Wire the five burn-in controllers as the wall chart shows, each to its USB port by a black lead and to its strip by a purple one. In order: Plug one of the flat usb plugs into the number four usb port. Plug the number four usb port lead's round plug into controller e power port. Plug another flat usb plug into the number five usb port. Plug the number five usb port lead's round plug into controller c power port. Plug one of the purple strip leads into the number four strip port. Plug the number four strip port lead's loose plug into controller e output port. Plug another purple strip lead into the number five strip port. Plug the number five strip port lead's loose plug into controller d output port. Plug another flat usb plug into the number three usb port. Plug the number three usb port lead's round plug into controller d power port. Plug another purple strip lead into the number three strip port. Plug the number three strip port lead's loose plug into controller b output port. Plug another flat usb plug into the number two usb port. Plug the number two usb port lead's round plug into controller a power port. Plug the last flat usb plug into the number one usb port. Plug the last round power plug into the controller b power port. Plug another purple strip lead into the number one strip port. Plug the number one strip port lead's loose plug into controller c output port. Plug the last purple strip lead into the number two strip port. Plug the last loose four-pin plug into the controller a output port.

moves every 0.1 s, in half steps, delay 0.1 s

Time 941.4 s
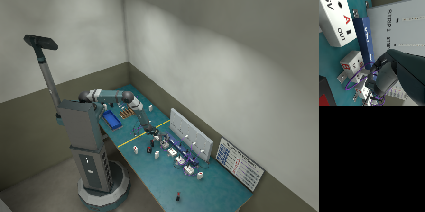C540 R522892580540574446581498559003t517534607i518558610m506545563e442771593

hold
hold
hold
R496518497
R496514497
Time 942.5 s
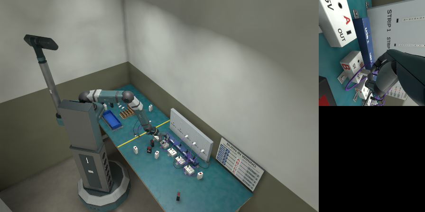C540 R522892580540574446581498559003t517534607i518558610m506545563e442771593

Rt500498500i500502500
Rt500495501i499505500
Rt500490500i499512499m500499503
Rt500490499i499514497m500499507
R500500500t500494499i500509498m500500508
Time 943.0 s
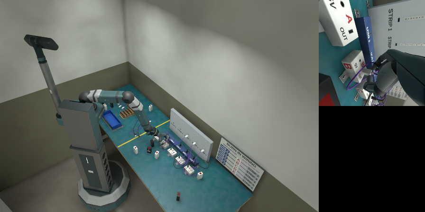C540 R521893580540574446581499558016t517525607i517569609m506544566e442771592

Ri500502499m500500510
Ri500498500m500501510
Rm500501509
R497496504t500501500
R495488507t500501500
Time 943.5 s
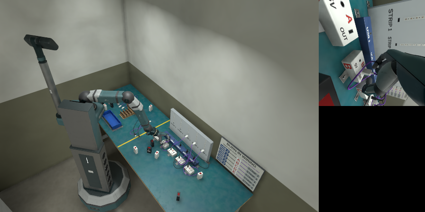C540 R521893580540574446581499558019t517523607i517570608m506544578e442771592

R492482513500498500500m500501503
R487478516m500499500
R485478516500496500500m500499498
R488478514m500499497
R492480511m500499497
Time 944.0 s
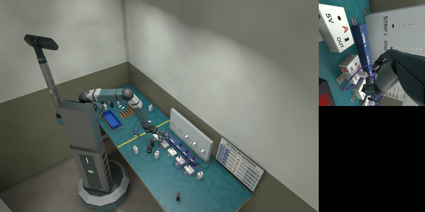C540 R518887584541574447580499560018t517524607i517570608m506544579e442765594

R497476506m500499498
R498466502m500500496
R500446500
R500428500
R500412500
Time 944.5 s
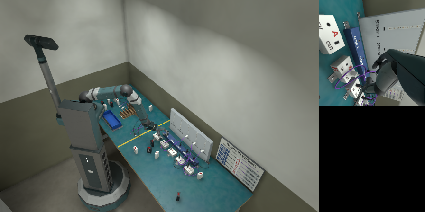C540 R518878585541574447580498561018t517524607i517570608m506543574e440757595

R500402498
R500396498
R500404498
R500418498
R500438498
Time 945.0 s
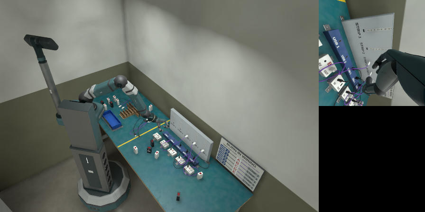C540 R518851585542574447580498561018t517524607i517570608m506544574e430734596

R500458498
R500476498
R500490498
R500498500
R500500500
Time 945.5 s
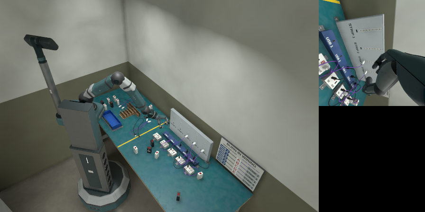C540 R518845585541574447580499560018t517524607i517570608m506544574e427730596

hold
R498500502498498502500
R495500505497496504500
R490502511493492507500
R483502515490488513500
R478504521487484516500
R474504524485480520500
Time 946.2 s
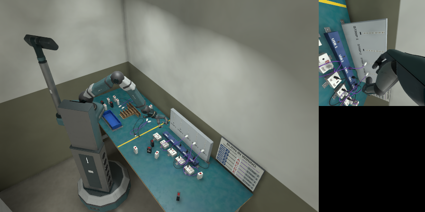C540 R515845587540574446575508566018t517524607i517570608m506544574e425728597

R471504528482476521500
R469504527482476521500
R469504527482476521500
R469504527484476522500
R469504525484474522500
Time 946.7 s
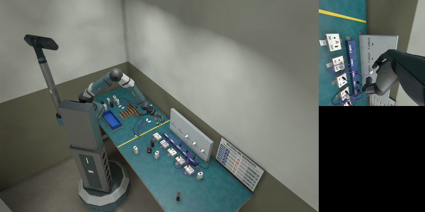C540 R507846594538572442556532577018t517524607i517570608m506544574e423724601

R470504523485474520500
R469504525485474520500
R468504523487474520500
R468506523487474520500
R468506523487472520500
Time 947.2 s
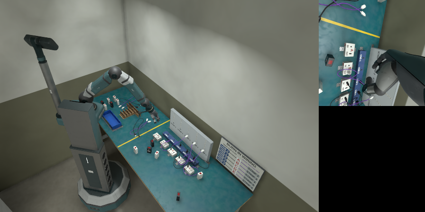C540 R499847600539571442529550581018t517524607i517570608m506544574e421722604

R468504521489472520500
R468502519489472520500
R468504519489472520500
R466504519490472521500
R466504519490472521500
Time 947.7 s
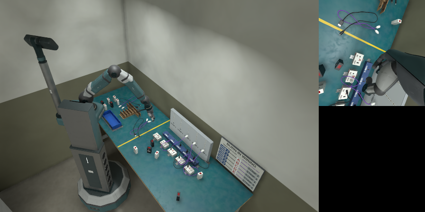C540 R491848606541572445498561579018t517524607i517570608m506544574e420721607

R466504519490470521500
R467504517492470521500
R469504517493470519500
R469504517493470519500
R467504517494470521500
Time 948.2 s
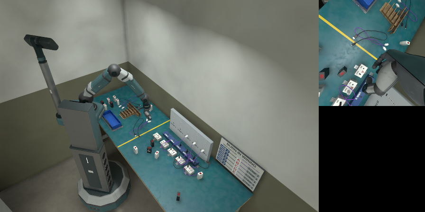C540 R482849611543576451466564569018t517524607i517570608m506544574e419721610

R465504515494472521500
R467504513494472521500
R467504513497470520500
R467504513497470520500
R465502513498470522500
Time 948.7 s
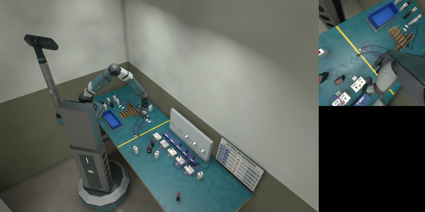C540 R473851615540582459437558553018t517524607i517570608m506544574e419722613

R468502511498470522500
R468504511498472522500
R468504509500472522500
R466504509500470522500
R466504509502470523500
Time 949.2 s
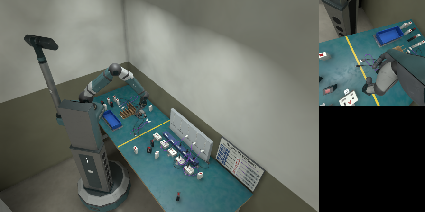C540 R465852618534588467418545535018t517524607i517570608m506544574e420723615

R466504509502472523500
R468504509502472523500
R468504509504474523500
R468504507504474525500
R466504507504474525500
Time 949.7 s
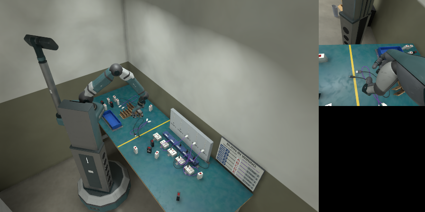C540 R455853621521595478403524509018t517524607i517570608m506544574e422726619

R466504507506474525500
R469508505506476523500
R473518504507478519500
R481534503506484515500
R488550502502490511500
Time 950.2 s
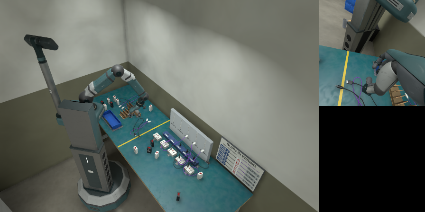C540 R447856623506599487401504488018t517524607i517570608m506544574e425731622

R494564501501494506500
R496574499
R500580498500500500500
R500580498
R500580500
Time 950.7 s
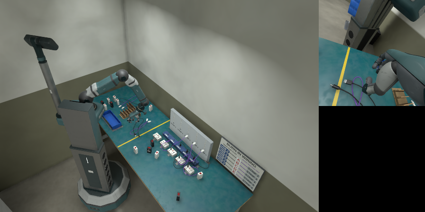C540 R445875623501599488401499485018t517524607i517570608m506544574e433747625

R500580500
R500576500
R500568500
R500552500
R500534500
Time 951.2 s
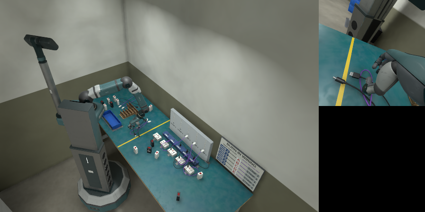C540 R445894623501599488401499485018t517524607i517570608m506544574e438763626

R500518500
R500508500
hold
hold
R503502492500502500500
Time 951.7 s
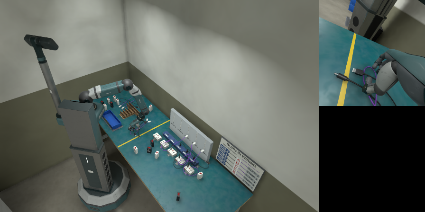C540 R445898623502599488401500485018t517524607i517570608m506544574e438765626

R507504483500506500500
R513506472500510500500
R516508464500512500500
R517510460500512500500
R515512460500514500500
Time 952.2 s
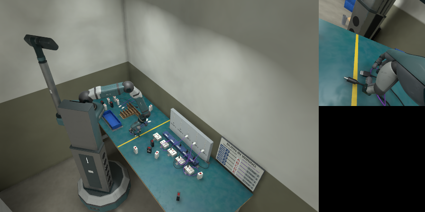C540 R448900615500599488400500494018t517524607i517570608m506544574e440768619

R515512458500514500500
R515512460500514500500
R512512465500512500500
R509514473500510498500
R505518485
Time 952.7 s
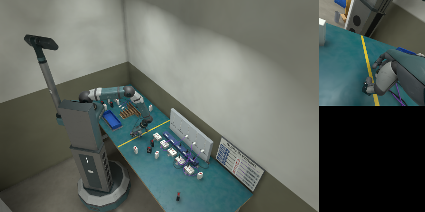C540 R452903605499599488400500505018t517524607i517570608m506544574e442772610

R501520496500502500500
R497516508500498500500
R493510515500496500500
R492504521500494500500
R490504525500492500500
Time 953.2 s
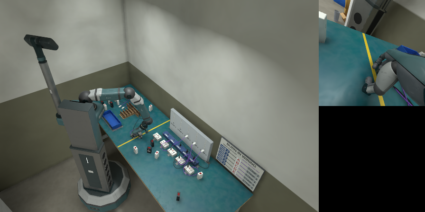C540 R451906607500599488400500503018t518524606i517570608m506544574e442775611

R490502525500492500500t499499500
R488502524500492500500
R488502524500492500500t498499500
R488502524500492500500
R488502522500492500500
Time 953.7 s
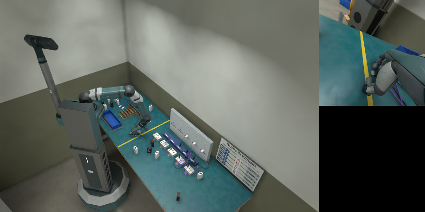C540 R448906613501599488400500496019t517523606i517570607m506544574e441774617

R489502520500492500500t499500501
R489502516500494500500
R494502513500496500500i499501501
hold
Rt499501500
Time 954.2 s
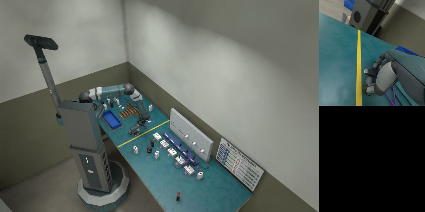C540 R446906617501599488400500492018t517523606i517570608m506544574e440773621

hold
Ri500501500
hold
hold
Rt500502501i500499501
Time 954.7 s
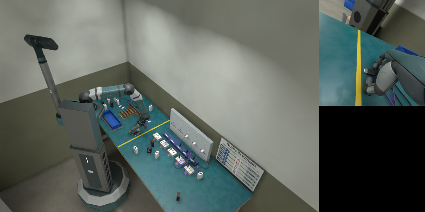C540 R446906617501599488400500492018t517524606i517570607m506544574e440773621

R498502502t501505500i501496500
Ri501495500
Ri501495500
Ri500495500
Ri500495500
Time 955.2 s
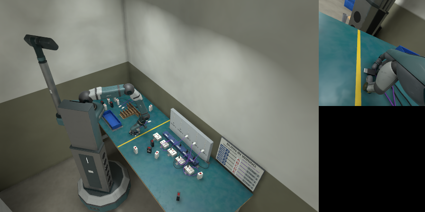C540 R446906617501599488400500492011t518528606i518564607m506543574e440773621

Rt499497500i500495500
R500502500i500495500
Ri500496500
Ri501496501
Ri500496501
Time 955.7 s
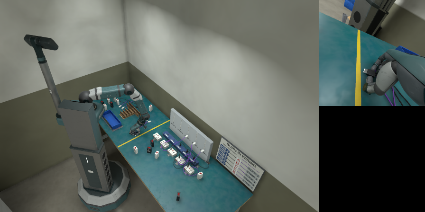C540 R446906617501599488400500492010t517526606i518558607m506543574e440773621

Ri500496501
Ri500495500
Ri500495500
Ri500499500
Rt500503500i500499499m500500499
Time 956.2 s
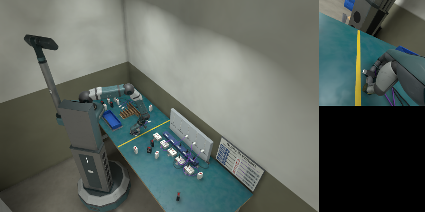C540 R446906617501599488400500492009t517525606i519554608m506543574e440773621

Rt501505499i501497498m500500497
Rt501506498i501496497
Ri501495497m500500497
Rt500504498i501494497m500500497
Rm500500497
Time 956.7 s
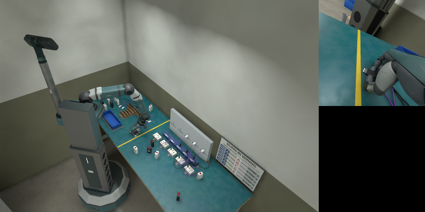C540 R446906617501599488400500492005t518529606i519555607m506544570e440773621

Rm500500497
hold
Rm500500497
hold
Rm500500497
hold
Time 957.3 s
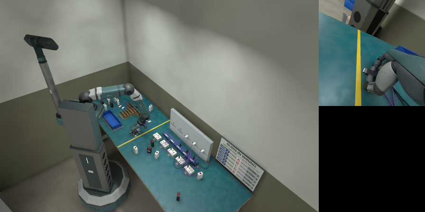C540 R446906617501599488400500492005t518529606i519555608m506544565e440773621

R498498500
R498490500m500501499
R500482500t499502499i501494498m500501499
R500476500t499500499i500496499
R500474500m500500501
R500472500m500500502
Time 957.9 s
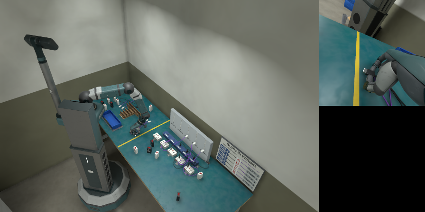C540 R446902617501599488400500492006t517529607i519555609m506545563e440769621

R500480500i501495497m500500503
hold
hold
hold
hold
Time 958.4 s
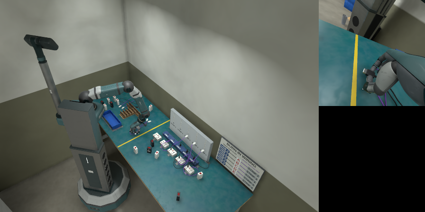C540 R446899617501599488400500492007t517528606i519555608m506544566e440766621

R496500499496504501500
R492500499491510505500
R488502500483516505500
R486502500477522506500
R484502497475524506500
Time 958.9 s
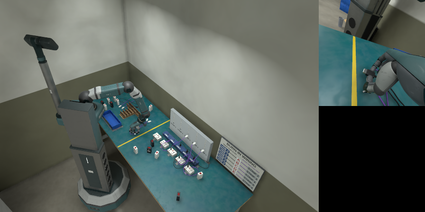C540 R444899617497598479400497500007t517528606i519555608m506544566e440769622

R482502497475524506500
R482502497473524506500
R484502497473524506500
R484504497471522505500
R484504497470522507500
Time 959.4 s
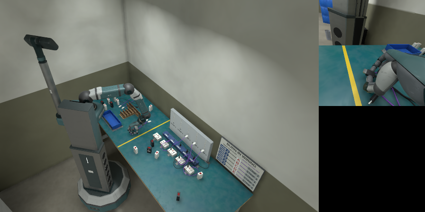C540 R440899615485589458403495523007t517528606i519555608m506544566e440776624

R484504497471522505500
R482504497471520505500
R484506497473518504500
R488512498477514502500
R492518499486510502500
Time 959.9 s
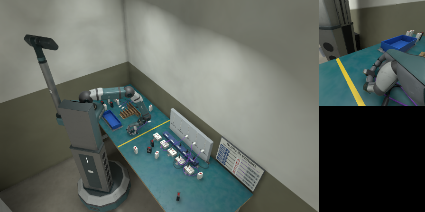C540 R435900614472575440409499541007t517528606i519555608m506544566e440785625

R496522497
R494522497498502502500
R490520498495502503500
R484514497491504505500
R480508497489506504500
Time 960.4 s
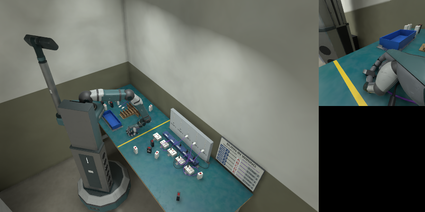C540 R433905613468570436411500545007t517528606i519555608m506544566e439792625

R480504497489504504500
R484504497493502505500t499502499
R490502498495502503500i501495498
Rt500504499m500500499
Ri501494497m500500498
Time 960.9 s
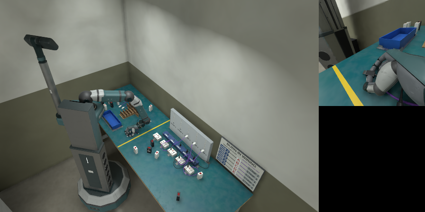C540 R429905613463564433412500548007t517528606i519555608m506544566e438794625

Rt500505498i501492496
Rt500506497m500501498
Rt500505497i502493496m500500499
Rt500503497i501498497m500500502
Rt499501498i499505498m500499507
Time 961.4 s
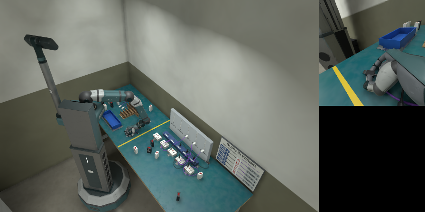C540 R429905612463564433412500548005t518530607i519556609m506545564e438794625

Rt499499499i499508498m500499509
Rt499499500i499507499m500500509
Ri499505500m500501507
Ri500501500m500501505
Rm500501505
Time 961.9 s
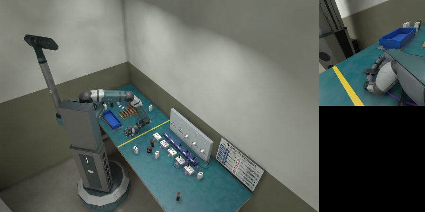C540 R429905612463564433412500548009t517530606i517565607m506543573e438794625

Ri500499500
Rm499502504
hold
Ri500499500
hold
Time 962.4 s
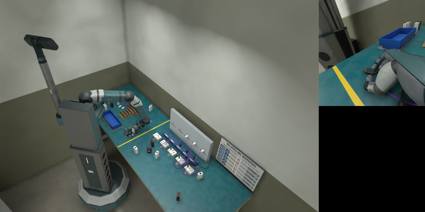C540 R429905612463564433412500548009t517530606i518565608m506543575e438794625

Ri500498500
Rm500502502
hold
hold
R497498504t499494500i499506500
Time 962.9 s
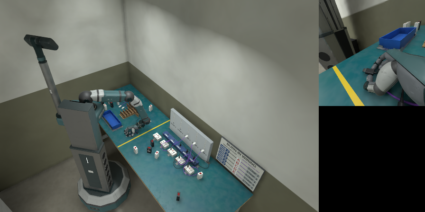C540 R429905612463564433412500548009t517530606i518564608m506544575e438794625

R497492504i499507500m500501502
R500488502
R498486502t500498500i500502500
R493490503500498500500m500500499
R491498505m500499498
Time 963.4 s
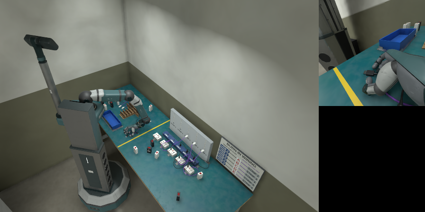C540 R429903613463564433412500548019t517524606i517571608m506545577e439791626

R491506503500498500500
R496512501
R500514500
R500512500
R500508500
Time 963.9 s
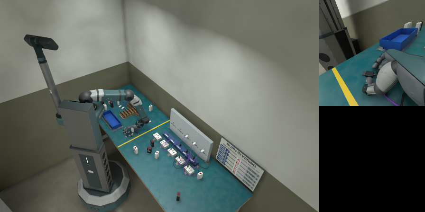C540 R427905613464564432412500547019t517524606i517571608m506544575e438793626

hold
hold
Rt500503500i500496500
Rt500505500i500495500
Ri500495500
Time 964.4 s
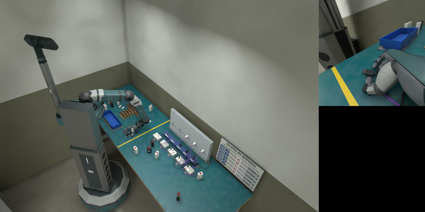C540 R427905613464564432412500547015t517526606i517568608m506544574e438793626

Rt500503500i500495500
Ri500495500
Rt500501500i500495500
Rt500502500i500495500
Rt500503500i500495500
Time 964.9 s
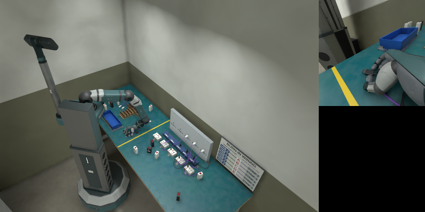C540 R427905613464564432412500547009t517529606i518562608m506544574e438793626

Rt500504500i501495500
Rt500504500i501495500
Rt500500499i500498499
Rt500503498i500496497m500500498
Rt501506497i501494496m500500497
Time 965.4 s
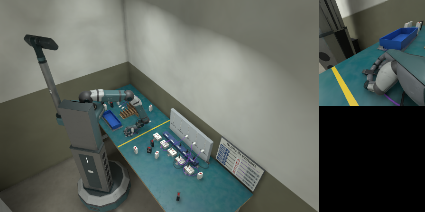C540 R427905613464564432411500547005t517531606i518559608m506544574e438793626

Ri501494497
Rm500500497
Ri501493497m501500497
Rm501500497
Rm500500497
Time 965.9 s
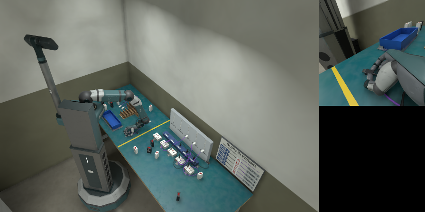C540 R427905613464564432411500546005t519532607i518559608m506545571e438793626

hold
Rt500506497m500500497
hold
Rm500500497
hold
